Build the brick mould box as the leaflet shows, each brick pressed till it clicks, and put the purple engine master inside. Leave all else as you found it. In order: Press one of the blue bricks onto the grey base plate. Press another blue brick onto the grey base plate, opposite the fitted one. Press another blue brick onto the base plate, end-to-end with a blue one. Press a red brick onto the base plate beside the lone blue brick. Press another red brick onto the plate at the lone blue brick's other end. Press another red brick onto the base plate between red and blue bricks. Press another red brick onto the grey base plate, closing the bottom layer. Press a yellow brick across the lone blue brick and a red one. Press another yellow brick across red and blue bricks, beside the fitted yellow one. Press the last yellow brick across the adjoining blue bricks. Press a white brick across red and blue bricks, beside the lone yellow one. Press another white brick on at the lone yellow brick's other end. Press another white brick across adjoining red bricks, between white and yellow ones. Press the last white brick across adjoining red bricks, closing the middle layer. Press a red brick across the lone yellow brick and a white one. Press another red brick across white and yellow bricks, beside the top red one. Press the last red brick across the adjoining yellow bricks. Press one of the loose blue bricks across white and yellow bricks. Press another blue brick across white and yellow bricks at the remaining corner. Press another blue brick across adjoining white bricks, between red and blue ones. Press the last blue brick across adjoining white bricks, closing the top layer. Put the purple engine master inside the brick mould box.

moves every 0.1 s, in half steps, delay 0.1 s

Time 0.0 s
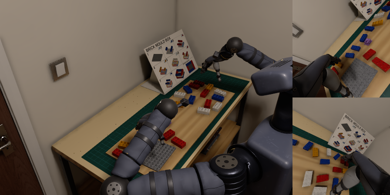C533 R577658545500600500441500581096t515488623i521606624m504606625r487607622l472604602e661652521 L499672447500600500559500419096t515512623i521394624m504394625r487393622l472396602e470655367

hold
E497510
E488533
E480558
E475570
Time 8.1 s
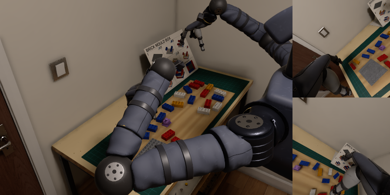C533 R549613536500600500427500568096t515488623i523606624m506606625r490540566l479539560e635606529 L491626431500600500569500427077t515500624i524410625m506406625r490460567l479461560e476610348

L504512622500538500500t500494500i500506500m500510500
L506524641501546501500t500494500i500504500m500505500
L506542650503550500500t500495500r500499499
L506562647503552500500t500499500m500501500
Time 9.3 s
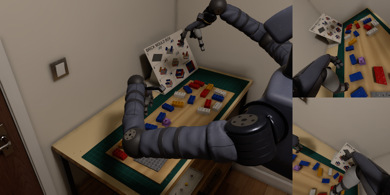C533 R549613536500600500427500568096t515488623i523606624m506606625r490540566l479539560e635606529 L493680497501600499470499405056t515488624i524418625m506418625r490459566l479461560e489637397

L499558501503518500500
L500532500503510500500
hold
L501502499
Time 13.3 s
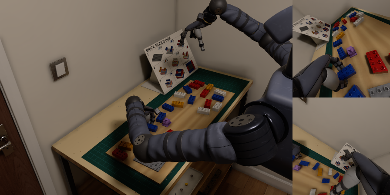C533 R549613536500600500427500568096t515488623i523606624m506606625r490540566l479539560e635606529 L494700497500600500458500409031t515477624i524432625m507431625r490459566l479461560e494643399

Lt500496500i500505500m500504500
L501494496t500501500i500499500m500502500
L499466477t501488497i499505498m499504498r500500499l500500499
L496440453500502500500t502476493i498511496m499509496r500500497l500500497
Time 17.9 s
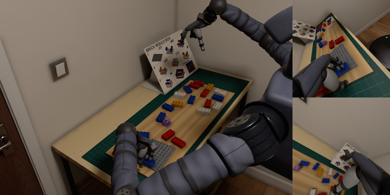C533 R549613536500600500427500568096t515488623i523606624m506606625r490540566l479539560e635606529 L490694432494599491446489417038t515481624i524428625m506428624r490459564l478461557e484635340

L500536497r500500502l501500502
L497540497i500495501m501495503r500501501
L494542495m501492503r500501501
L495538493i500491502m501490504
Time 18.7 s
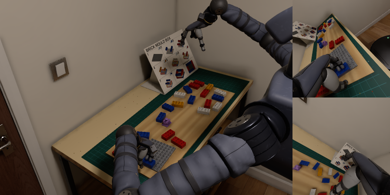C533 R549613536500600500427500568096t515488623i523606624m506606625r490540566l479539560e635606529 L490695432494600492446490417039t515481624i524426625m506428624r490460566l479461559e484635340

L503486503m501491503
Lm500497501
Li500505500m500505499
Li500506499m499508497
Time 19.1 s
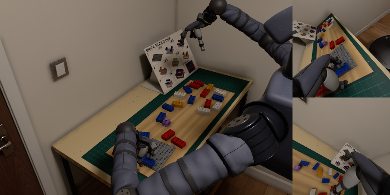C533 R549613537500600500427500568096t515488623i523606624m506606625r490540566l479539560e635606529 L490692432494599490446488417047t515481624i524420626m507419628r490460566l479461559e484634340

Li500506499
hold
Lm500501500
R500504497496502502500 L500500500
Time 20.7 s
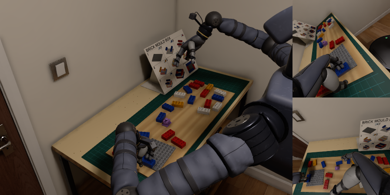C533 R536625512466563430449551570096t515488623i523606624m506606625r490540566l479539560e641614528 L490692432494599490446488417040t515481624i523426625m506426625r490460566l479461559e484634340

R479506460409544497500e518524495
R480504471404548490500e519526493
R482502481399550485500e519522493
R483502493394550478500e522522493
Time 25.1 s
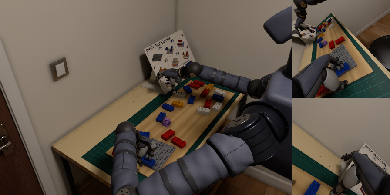C533 R518677549481596521426472561096t515488623i523606624m506606625r490540566l479539560e621660505 L490692432494599490446488417040t515481624i523426625m506426625r490460566l479461559e484634340

R506528463473508476500e445522462
R506524463476504479500e456516469
R506518466481502483500e466510475
R506512476485502490500e476506482
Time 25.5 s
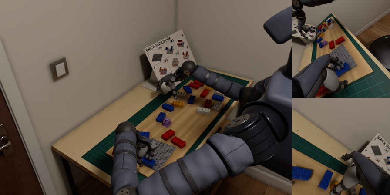C533 R520683540497600504426495567096t515488623i523606624m506606625r490540566l479539560e611664498 L490693432494599490446488417040t515481624i523426625m506426625r490460566l479461559e484634340

R502506486491500495500e487502491
R501502496497500497500e494500498
hold
R500498500
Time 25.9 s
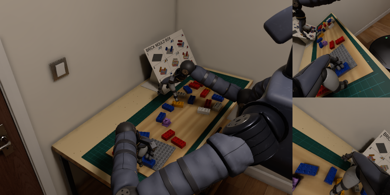C533 R521684538500600500426500567096t515488623i523606624m506606625r490540566l479539560e609664497 L490693432494599490446488417040t515481624i523426625m506426625r490460566l479461559e484634340

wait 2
R500502500t500501500i500498501m500499500
R500510500t500505501i500493501m500495500
R500520500
R500524500t500506501m500495500
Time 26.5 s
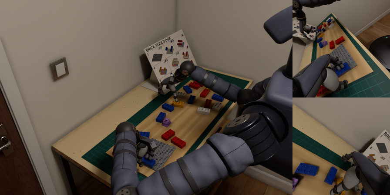C533 R520686538500600500426500567094t515492624i523599626m506602625r490540566l479539560e610665496 L490692432494599490446488417040t515481624i523426625m506426625r490460566l479461559e484634340

R501524499t500504501m500499500
R501522499t500511502i500496501m500495500r500500498l500500499
R500522500t500502500i500499500m500499500r499500500l501500500
Rt500506501i500496501m500496500r500500499l500500499
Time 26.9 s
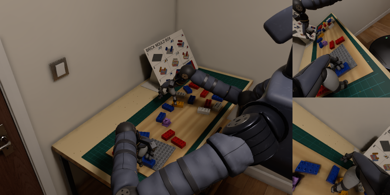C533 R520691538500600500426500567082t515500625i523596626m506598625r490540565l479539559e611666495 L490692432494599490446488417040t515481624i523426625m506426625r490460566l479461559e484634340

R501504501t500495499i501502500m501500500r500500501l500500501
hold
Rm500501500
R500502500t500502499i500498499m500496500 L499494499500498500500
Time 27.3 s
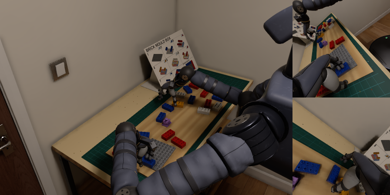C533 R521691538500600500426500567087t515496625i524598626m506598625r490540566l478539560e611666495 L490692432494599490446488417040t515481624i523426625m506426625r490460566l479461559e484634340

R500508500t500504500m500495500 L491464495500488500500
R500516497t500504500i500497500m500495500 L478436489504476498500
R501520499t500505500i500495500m500495500 L463444481507458498500
R501522499i500494500m500495500 L450466472508442497500
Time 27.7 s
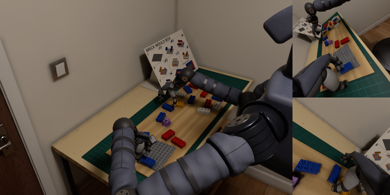C533 R521694538500600500426500567077t515501625i524594626m506592625r490540566l478539560e611667494 L485683430496600492462491408040t515481624i523426625m506426625r490460566l479461559e484629334

R500522500t500504500i500496500m500495500 L444486469511436497500
R500522500t500504500i500495500m500495500 L446498471511438499500
R500518500t500504500i500495500m500495500 L459500477508452499500
R500512500t500504500i500495500m500495500 L475500486506468500500
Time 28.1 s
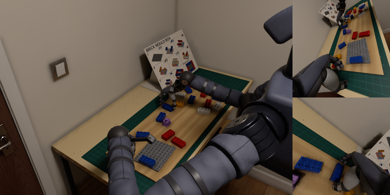C533 R521699538500600500426500567065t515506624i524587625m506586625r490540566l478539560e612668493 L474681424500600499505499400040t515481624i523426625m506426625r490460566l479461559e488623323

R500506500t500504500i500495500m500495500 L487500494503484500500
Rt500504500i500495500m500495500
R500502500t500499500i500499500m500501500
R500496497t501511500i499495500m500495499r500500499l500500499
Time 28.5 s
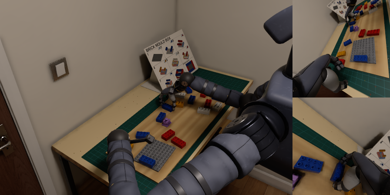C533 R520700538500600500426500567061t515507624i524583625m506583625r490540566l478539560e612668493 L472681423501600500512500401040t515481624i523426625m506426625r490460566l479461559e489623322

R500466484t501524497i499490499m500489497r500500497l501500497
R498438469500498500500t502534494i499485498m499484496
R496448438500496500500i499485498r500500497l501501497
R494474407500494500500t502533494i499482498m499482497r500500497l501500497
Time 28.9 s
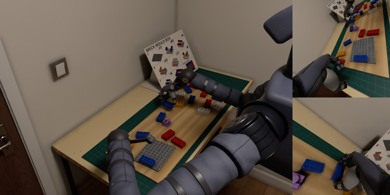C533 R520690531500600500425500566058t515510624i524583625m506583625r490540563l479539557e611669492 L473681423501600500512500401040t515481624i523426625m506426625r490460566l479461559e489623322

R491490380499492499500r500500497l501500498e502522467
R491496366499492499500r500500497l500500498e504516477
R490500357500492500500e502510486
R490500357500492500500t502534493i499484498r500501497l500500498e494500498
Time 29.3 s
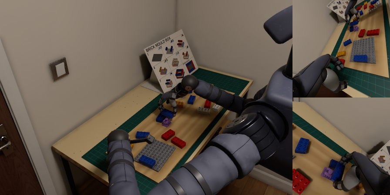C533 R518689502500600501421499562057t515509625i524582625m506582626r490540560l479540554e612672487 L473681423501600500512500401040t515481624i523426625m506426625r490460566l479461559e489623322

R490500357499492499500e483490507
R490502360499492499500m500483496l500501498e473494495
R491504374499492499500e469504472
R492506394499492499500r499501499e474512460
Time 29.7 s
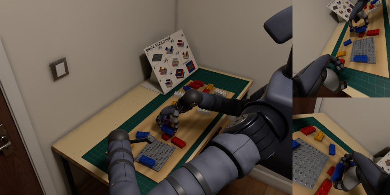C533 R516690470500600501417500556057t515510625i524582625m506582626r490541557l478541552e607672484 L472681423500600500512500401040t515481624i523426625m506426625r490460566l479461559e489623322

R496518427e485512465
R499528456r500501499l500501499
R499520480497498500500
R500508494
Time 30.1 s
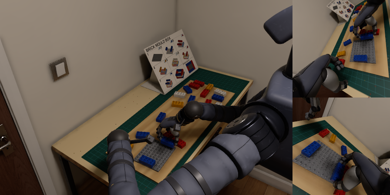C533 R515694461500600500416500555057t515510625i524582625m506582626r490542556l478541551e605674479 L473681423500600500512500401040t515481624i523426625m506426625r490460566l479461559e489623322

Rr499502499
hold
hold
R500508500500498500500
R499516501
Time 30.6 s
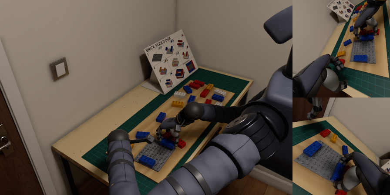C533 R515695461500600499416501554057t515510625i524582625m506582626r489543556l478542551e606674479 L473681423500600500512500401040t515481624i523426625m506426625r490460566l479461559e489623322

R499518501500498500500
R500512500
hold
hold
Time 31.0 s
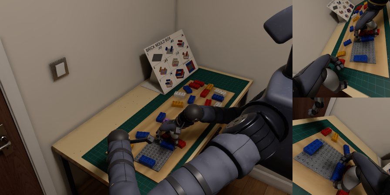C533 R515697461500600500415500553057t515510625i524582625m506582626r489543556l478542551e607675478 L473681423500600500512500401040t515481624i523426625m506426625r490460566l479461559e489623322

R500516500
R500528500
R503534500
R501538501
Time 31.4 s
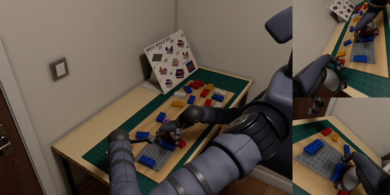C533 R515699461499600500416499554057t515509624i524582625m506582625r489543556l478542551e608675478 L473681423500600500512500401040t515481624i523426625m506426625r490460566l479461559e489623322

R501538501
R503534500
hold
hold
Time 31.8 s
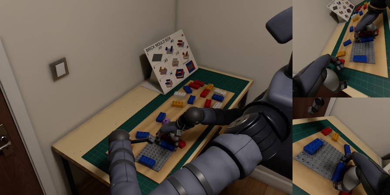C533 R515700461497600500416498554057t514508624i523581625m506581625r489543556l478542551e608676478 L473681423500600500512500401040t515481624i523426625m506426625r490460566l479461559e489623322

R503516500500500494500t502526497i499488499m500488498 L500502524500502500500t500504500i500496500m500496500
R503502500t501509500i500496500m500496500 L507502552500506500500e483522541
R501498501t500499500i500501500m499500500 L517502593500512500500e472538580
R503494500t500498500i500502500m500502500 L527498626499516501500
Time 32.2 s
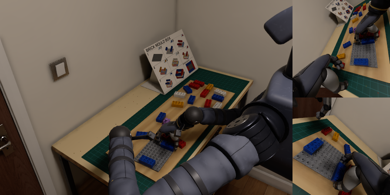C533 R515699461499600500416500554060t514507624i524582625m506582625r489543556l478542551e608676478 L475681434501600500507500400047t515484624i524422625m506422625r490460566l479461559e485628331

R503482500t500497500i500503500m500503500 L535498644499518501500
R504464504t500496500i500504500m500504500 L539502649500520500500
R511440518t500494500i500508500m500508500r500498504l501498502e490486523 L537526648501520501500
R526426537t500496500r500499503l501498505 L532550636501518501500
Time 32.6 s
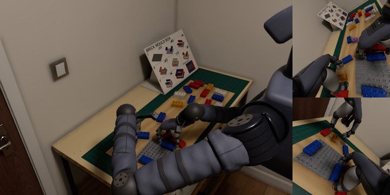C533 R517689464500600500416500554073t514502624i524589625m506589625r490542558l478540552e606674480 L483685469500600499491499400048t515485624i524422625m506422625r490460566l479461559e482638363

R551434566t501499500i500504500r500498507l500499504 L524560602501514501500
R572452593500498500500r500500504l500499503 L517558566501508501500
R584476610r500500504l500500502 L509538529
R589492614r500500502
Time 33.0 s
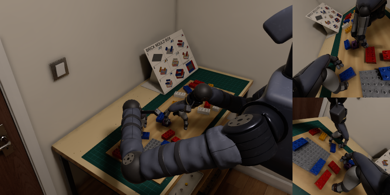C533 R530681482499600500415500553075t515501624i524591625m506592625r490541563l478539556e619671492 L487694482500600499485499401048t515485624i524422625m506422625r490460566l479461559e487643380

R586498611501498499500r500500502l501500502e614470556 L498502496501500501500
R578500602r500500502e608464547
R557500577l500500502
R537500549r500499501l500500502
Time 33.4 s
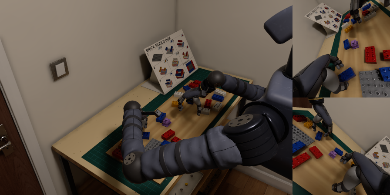C533 R547681503500600500415500552075t515502624i524591625m506592625r490541565l479539558e641665502 L487694482500600500485500401048t515485624i524422625m506422625r490460566l479461559e487644379

R517500523
Rr500499501
hold
hold
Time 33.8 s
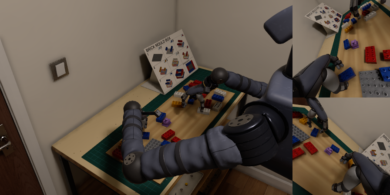C533 R549681506500600500415500552075t515502624i524591625m506592625r490540566l478539560e644663502 L486695482500600500485500401048t515485624i524422625m506422625r490460566l479461559e487644379

L500516500t500495500i500504500m500505500
L500530500i500505500
R500500500 L500528500t500495500i500505500m500505500
L500516500t500496500i500505500m500505500
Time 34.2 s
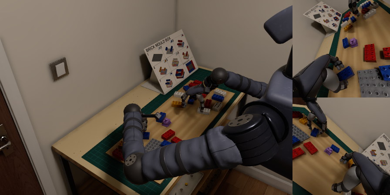C533 R549681506500600500415500552075t515502624i524591625m506592625r490540566l478539560e644663502 L486699482500600500485500401039t515480624i523426625m506426625r490460566l479461559e488645379

L500508500i500505500m500505500
Lt500497500i500505500m500505500
Lt500497500i500505500m500505500
L503494497500504500500t500497500i500505500m500505500
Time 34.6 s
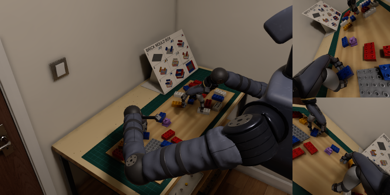C533 R549681506500600500415500552075t515502624i524591625m506592625r490540566l478539560e644663502 L486700482500600500485500401030t515477624i524432625m506432626r490460566l479461559e488646380

L515464489500514500500t500501500i500502500m500501500e485480490
L531438477500524500500t501489498i499504499m500505498r500500499l500500499
L549450463500536500500t502477494i499509497m500510496r500500497l500500497
L560476454500546500500t503468489i498514495m499514493
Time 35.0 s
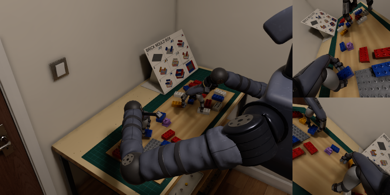C533 R549681506500600500415500552075t515502624i524591625m506592625r490540566l478539560e644664503 L494690476499600500464500407027t515475624i523434625m507434625r490460564l479461557e485642376

L553498459499542499500t503470490m499514494r500500497
L539510471500532497500t503470489i498516495m499516493r500500497l501499498
L522510485500518497500m499515494l501499498
L508504494r500500497l501499498
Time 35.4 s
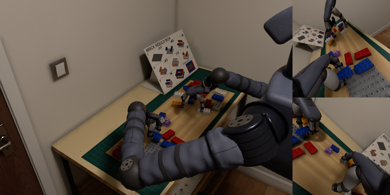C533 R549681506500600500415500552075t515502624i524591625m506592625r490540566l478539560e644664502 L501692470500600500446500416026t515475624i523434625m506434625r490460561l479460555e485643372

L501500499r500500497l500500498
hold
L500502500r500499497l500500498
L501512501499502499500
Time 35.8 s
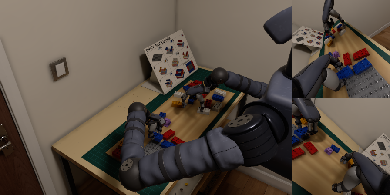C533 R549681506500600500415500552075t515502624i524591625m506592625r490540566l478539560e644663502 L501692470500600500446500416026t515475624i523434625m505434625r490460558l479460553e485643372

L504522501497506497500
L506524500r499499499l500499499
L504522498
L501518499
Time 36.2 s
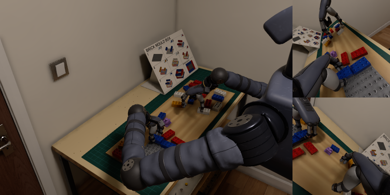C533 R549681506500600500415500552075t515502624i524591625m506592625r490540566l478539560e644664502 L502697470501600499444500417026t515475624i523434625m505434625r490458556l478459551e486645374

L500514500t502471490r500498499
hold
hold
L500506500
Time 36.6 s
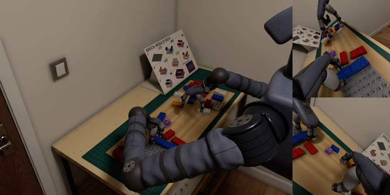C533 R549681506500600500415500552075t515502624i524591625m506592625r490540566l478539560e644663502 L502698470501600499444500417026t515475624i523434625m505434625r490457556l478458551e486645374

hold
L500508500
L500520500
L500532500
L499540499t503470489m500515494
L500542497
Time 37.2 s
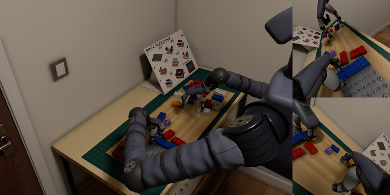C533 R550680505500600501415500552075t515502624i524591625m506592625r490540566l478539560e644663502 L503699470501600500444501417026t515476624i523435625m505435624r490457556l478458551e487646374

L500542497
L497546497
hold
hold
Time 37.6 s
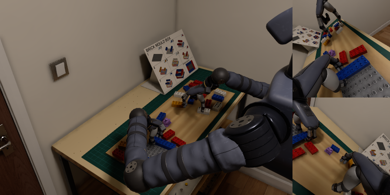C533 R550680505500600501415499552075t515502624i524591625m506592625r490540566l478539560e644663502 L503699471500600500444500417026t515477623i523436625m506436624r490457556l478458551e487646374

hold
L498522496t501483496i499507498m500507498
L498504496t499500500i500500501m500501500
L497498497t500502500i500499500m500499500
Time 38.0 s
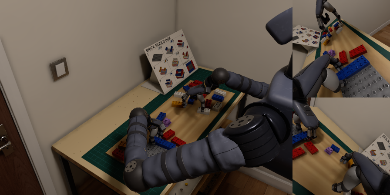C533 R549681506500600500415500552075t515502624i524591625m506592625r490540566l478539560e644664502 L503699471501600499444500417028t515478624i523435625m506435624r490457556l478458551e487646374

L498496496t500503500i500498500m500498500
L500482497t500503500i500497500m500497500
L506468502500502500500t500507500i500490500m500490500r500501502l500501502e492482503
L528462522500512500500t500514500i500482500m500482500r500504503l500501504e496482529
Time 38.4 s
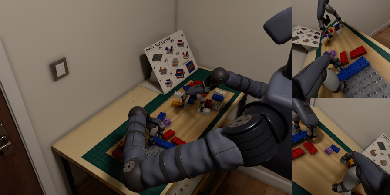C533 R549680506500600500415500552075t515502624i524591625m506592625r490540566l478539560e644663503 L503696470501600499444500417036t515482624i523430625m506431624r490457556l478459552e486644374

L554468542501522501500t500520501i500476500m500477501r500501505l500501503e506490553
L568494553501526501500t500515501m500481501r500501503l501501505e518502567
L565518547501526501500t500508500i500490500r500499505
L541518529501516501500r500501505l501501504
